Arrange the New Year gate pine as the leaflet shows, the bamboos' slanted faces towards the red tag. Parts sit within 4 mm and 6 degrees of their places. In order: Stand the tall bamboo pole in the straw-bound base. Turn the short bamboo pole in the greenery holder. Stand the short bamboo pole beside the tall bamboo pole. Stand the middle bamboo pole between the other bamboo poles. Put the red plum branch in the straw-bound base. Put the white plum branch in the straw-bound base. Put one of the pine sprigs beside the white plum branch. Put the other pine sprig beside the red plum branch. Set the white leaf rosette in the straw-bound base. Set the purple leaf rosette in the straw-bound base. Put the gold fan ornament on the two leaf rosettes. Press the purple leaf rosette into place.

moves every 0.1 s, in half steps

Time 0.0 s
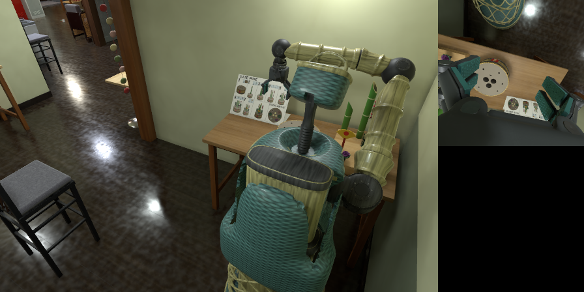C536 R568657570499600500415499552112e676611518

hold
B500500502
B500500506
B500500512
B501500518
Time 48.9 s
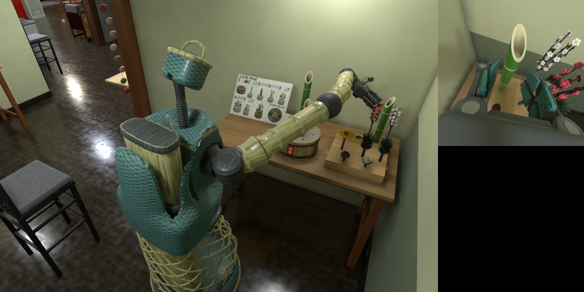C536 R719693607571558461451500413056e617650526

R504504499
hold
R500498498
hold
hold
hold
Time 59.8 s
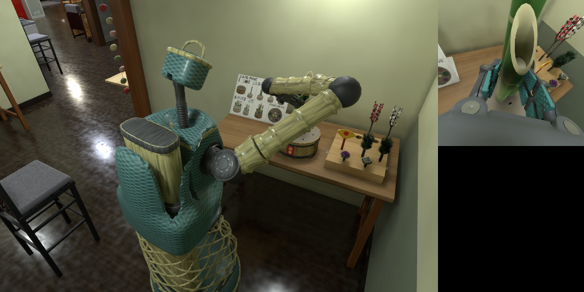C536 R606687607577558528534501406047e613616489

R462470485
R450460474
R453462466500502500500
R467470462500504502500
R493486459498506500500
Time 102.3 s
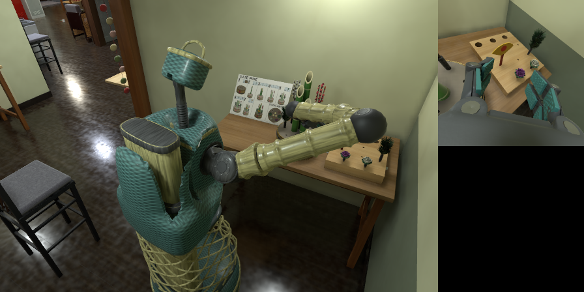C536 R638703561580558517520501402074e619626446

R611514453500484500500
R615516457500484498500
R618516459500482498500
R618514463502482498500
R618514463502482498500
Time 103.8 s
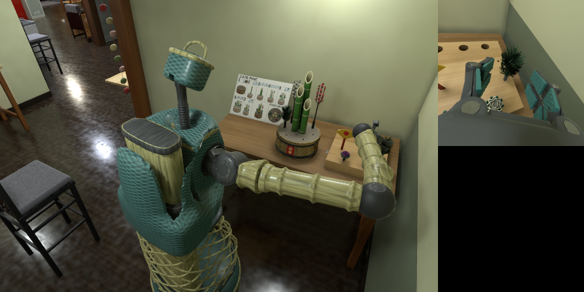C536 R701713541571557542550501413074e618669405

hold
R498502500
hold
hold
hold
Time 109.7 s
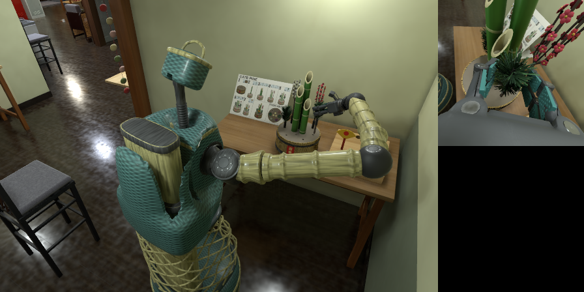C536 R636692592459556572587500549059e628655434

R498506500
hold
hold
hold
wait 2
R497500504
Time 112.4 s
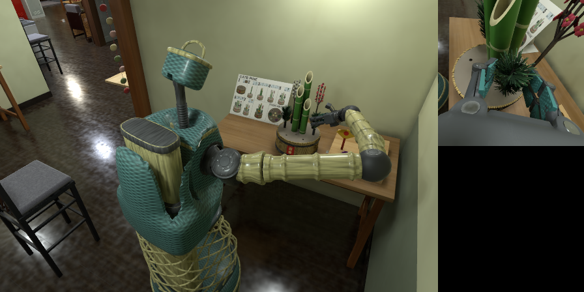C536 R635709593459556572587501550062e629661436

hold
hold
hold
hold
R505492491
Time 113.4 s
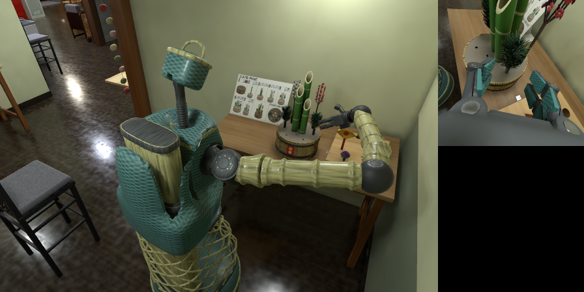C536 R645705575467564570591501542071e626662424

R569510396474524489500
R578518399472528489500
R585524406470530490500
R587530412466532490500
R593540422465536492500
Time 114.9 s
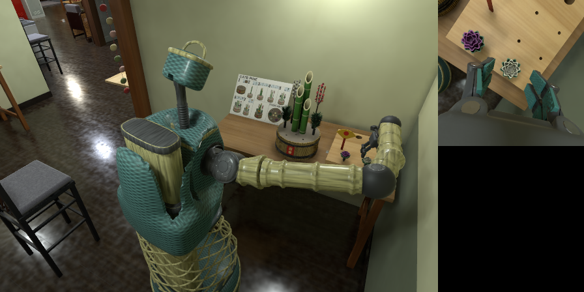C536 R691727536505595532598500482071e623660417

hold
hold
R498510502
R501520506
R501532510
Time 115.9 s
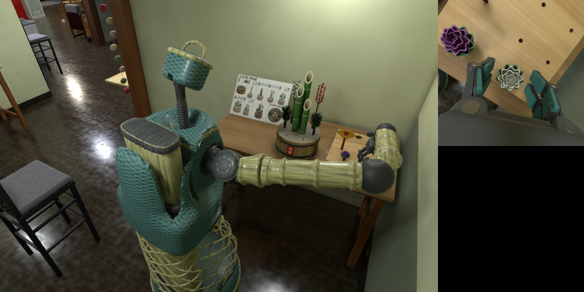C536 R692739540505595531598501482071e625661423

R496506502
R498500502
hold
R498498500500500500471
R498498500
hold
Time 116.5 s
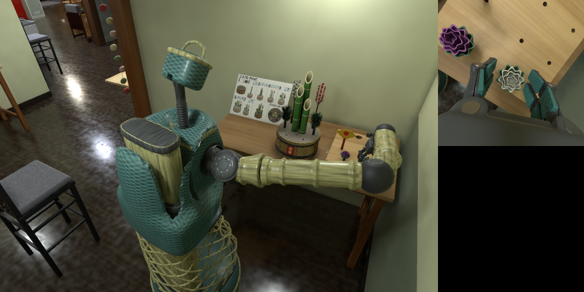C536 R692740540505595531598501482055e625661423

hold
hold
hold
hold
R500500500500500498490
hold
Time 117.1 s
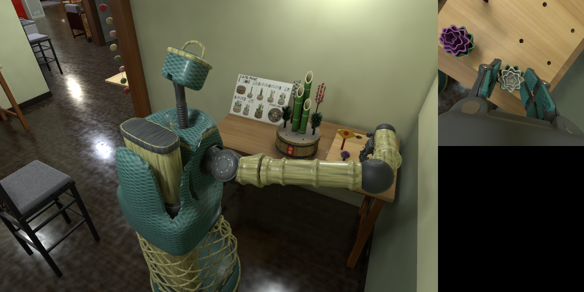C536 R692740540505595532598500482048e625661423

hold
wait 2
R500486500
R500470500
R498448502
R498432502
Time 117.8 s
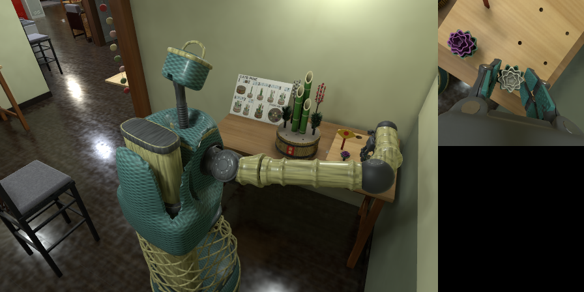C536 R692736540505595532598501482048e624660422

R494424503
R488424504
R467432510
R446440517
R422444524
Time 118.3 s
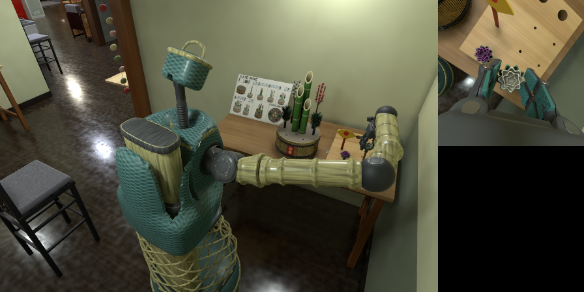C536 R687717542506595532598500482048e622656419

R403444531500502502500
R396446538
R392450542
R391456546
R391464548
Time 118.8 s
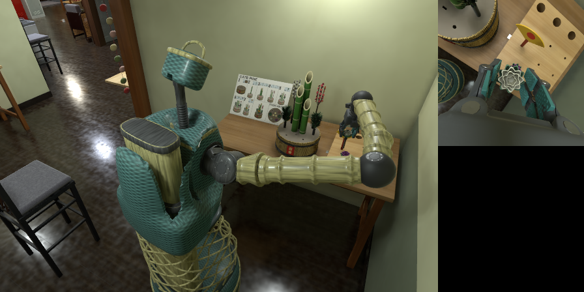C536 R661703551506595532598500481048e620649419

R394472554
R393480558
R391488562
R394494566
R396500570
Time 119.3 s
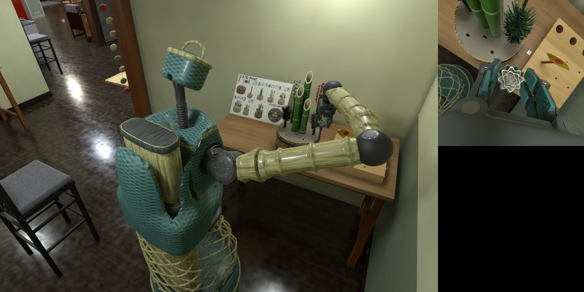C536 R629697569506595531598500481048e619634431

R398508572
R401516573
R405522575
R416524569502498502500
R429524560
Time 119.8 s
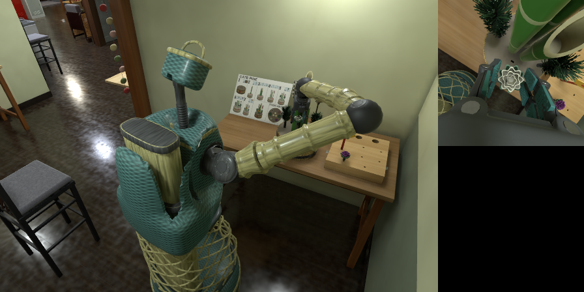C536 R603701589506595531598500481048e617620454

R447522545
R462522533
R478522519
R491520507
R498512502
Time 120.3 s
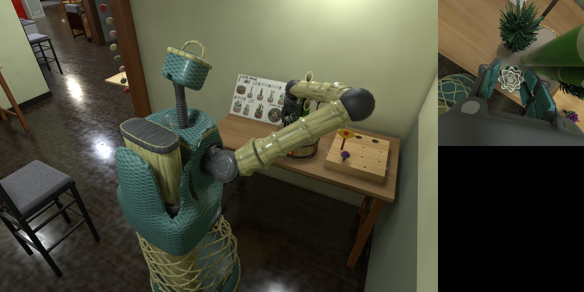C536 R594707596505595532598501482048e616617465

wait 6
R500500500
hold
hold
hold
R498502500
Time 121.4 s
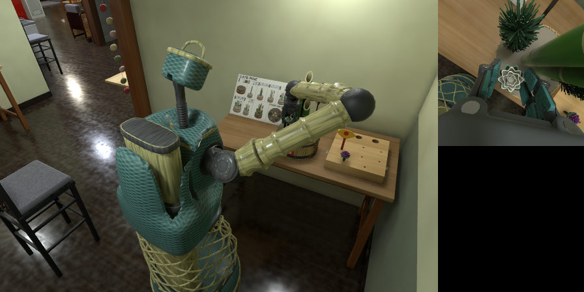C536 R594708596505595532598501482048e616617466

R498508498
R500510498
R500510498
R498510500
R498510500
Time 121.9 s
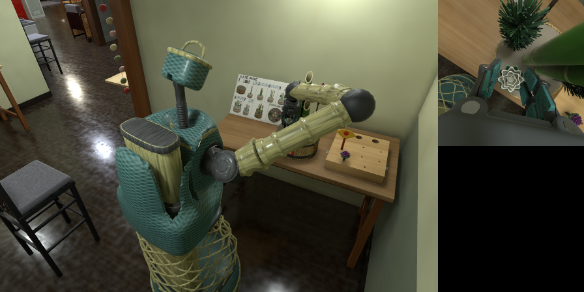C536 R594710596505595532598501482048e616618466

R498510500
hold
R500500500
hold
hold
R500508500
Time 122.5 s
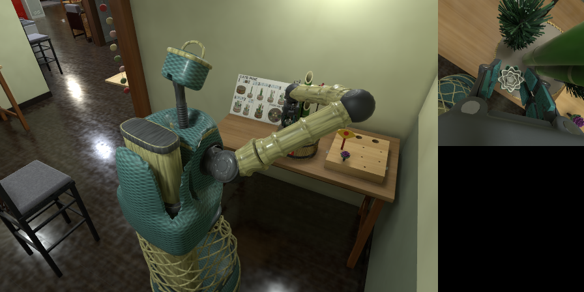C536 R594712596505595532598501482048e616618466

R500518500
R500530500
R500536502
R500540500
R498538500
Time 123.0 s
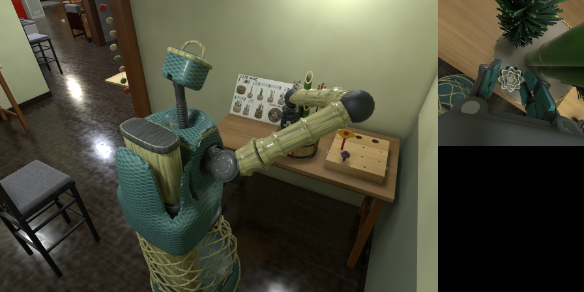C536 R594720596505595532598501482048e618620469

R498528500
R498516500500500500510
R500508500
hold
hold
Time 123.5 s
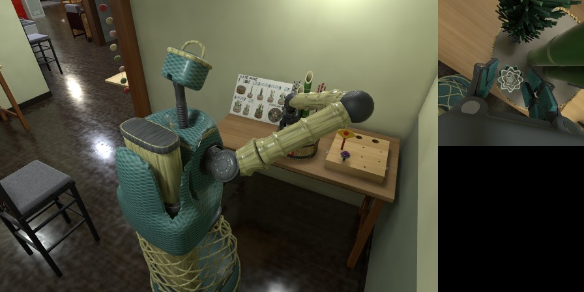C536 R594725596505595532598501482059e619622471

R498498500
hold
hold
hold
R498488496
R499474490
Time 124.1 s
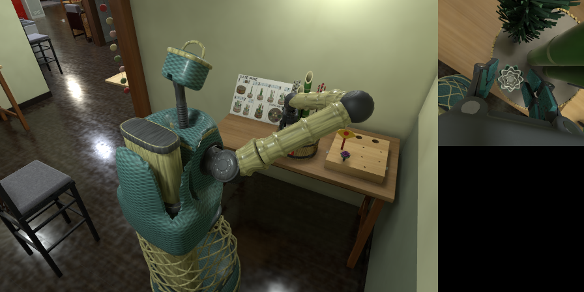C536 R594724596505595532598501482059e618621470

R508464481500502500500
R523460473500504500511
R546472464500508500500
R567488455500512500500
R588498444498516500500
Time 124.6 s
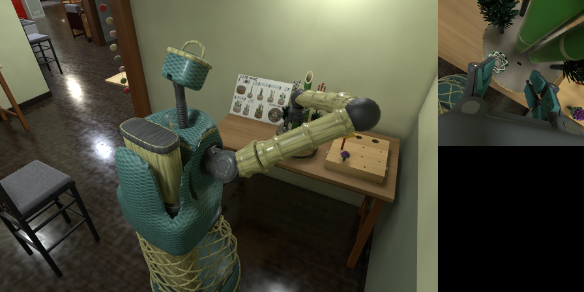C536 R602716589506594532597501477070e619623456

R601500439498518500500
R607504436498518498500
R607506436500516498500
R605510436500514498500
R605514436498514498500e506552439
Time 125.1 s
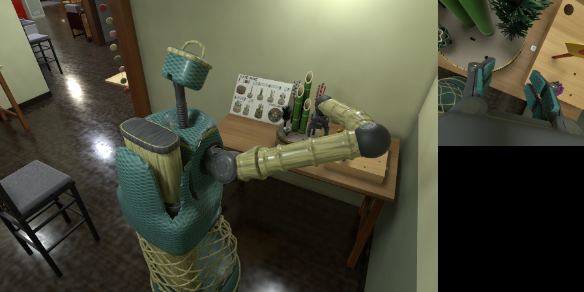C536 R632717569511595531592502462070e620635435

R605518438498514498500
R603520442498514498500
R594520448498512498500
R583520453500508498500
R564516466500506498500
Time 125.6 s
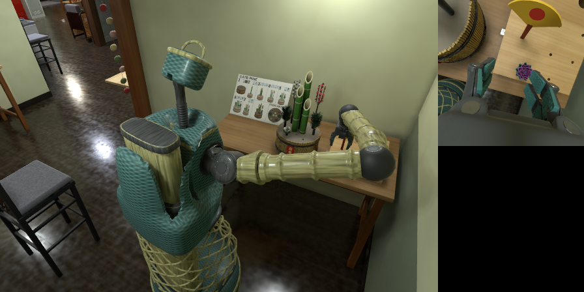C536 R657722555514595528588501452070e621648422

R545516476
R525516491498504498500
R510514501
R502506504500500498500
hold
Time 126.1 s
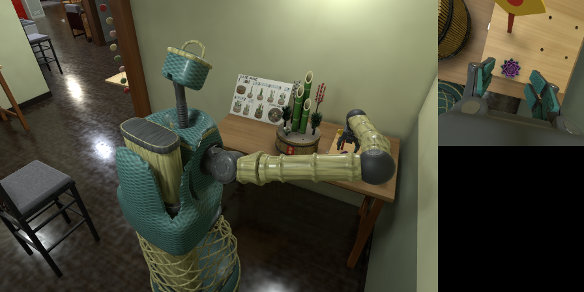C536 R666727550515595528586501450070e622650422

hold
hold
hold
R498498500
hold
R500504502
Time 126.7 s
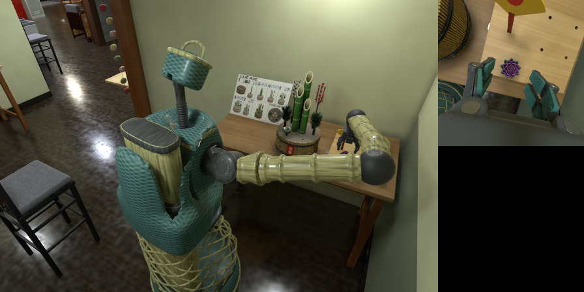C536 R666727550515595528587501450070e622650421

R501512504
R501524506
R503534510
R506540511
R506538511
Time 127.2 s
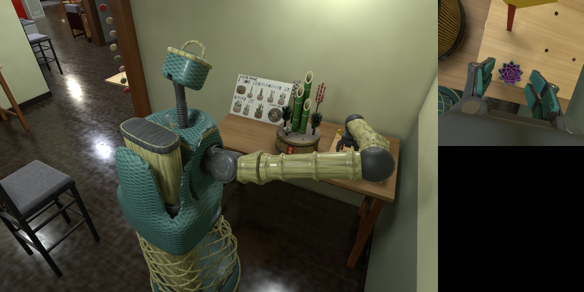C536 R668736553515595527586501450070e623650425

R503530510
R501520508
R501510504
R498504500
R498500500
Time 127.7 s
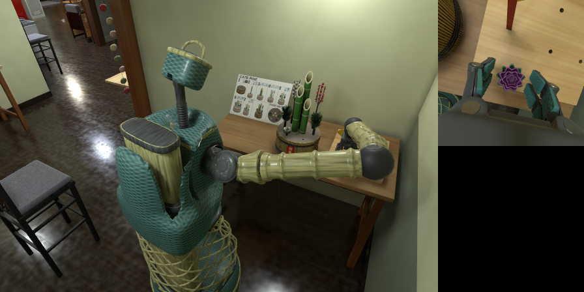C536 R668740554515595528586501450070e624650428

hold
R498498500500500500472
hold
hold
hold
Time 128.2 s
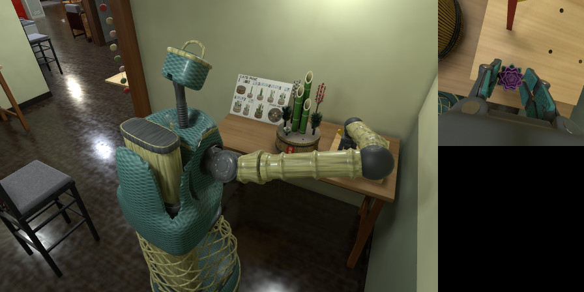C536 R668740554515595528586501450048e624650428

hold
hold
hold
R500500502500500500490
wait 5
R498486500
R498470500
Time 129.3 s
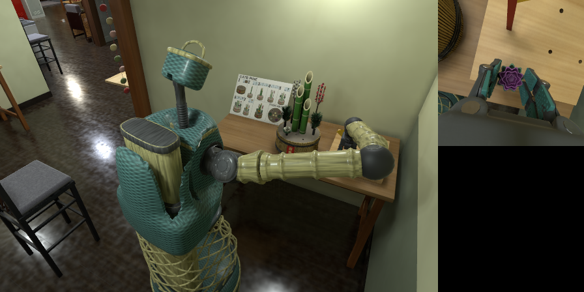C536 R668739554515595528586501450048e624650428

R498448500
R498434500
R496438502
R491450505
R474462513
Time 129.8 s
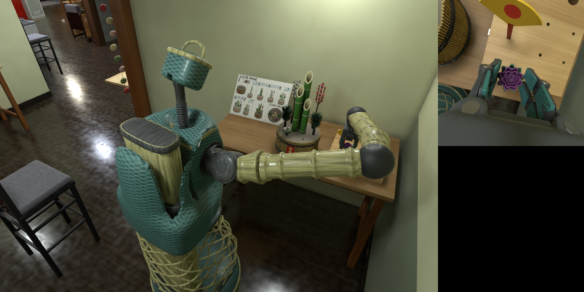C536 R667724554515595528586501450048e622647426

R453464524
R428456536
R409448544
R399446549
R398450553
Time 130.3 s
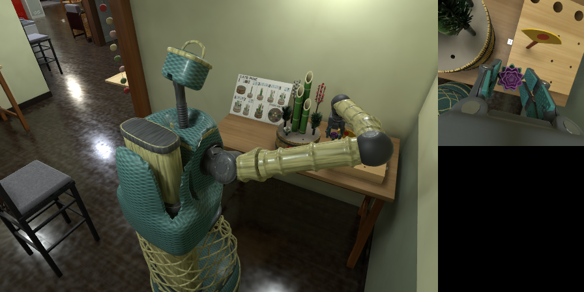C536 R647712564516595528586500450048e620636431

R399460557
R399470559
R408480556
R424488550502500502500
R443500540
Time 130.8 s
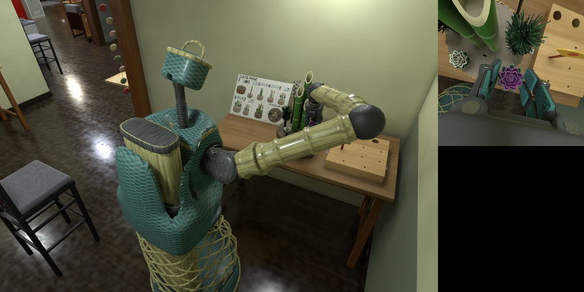C536 R623705578516595527586500450048e616621447

R459506529
R478512517
R491516507500500500500
hold
R500504500
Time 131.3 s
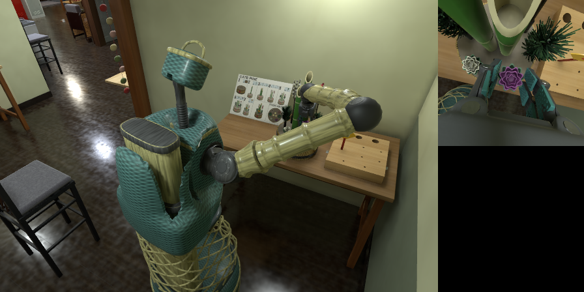C536 R616707584515595528586501449048e616619453

hold
hold
hold
R498502500
R498504500
R500508498
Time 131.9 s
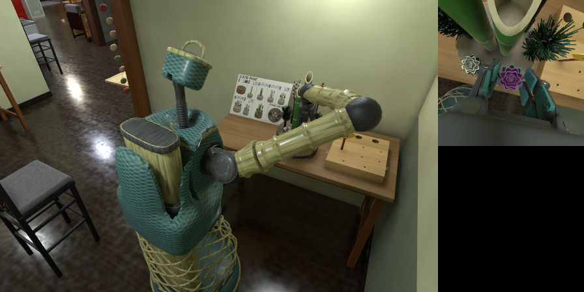C536 R616708584515595528586501449048e616619453

R500510498
R498510500
R498510502
R498510500
R500506500
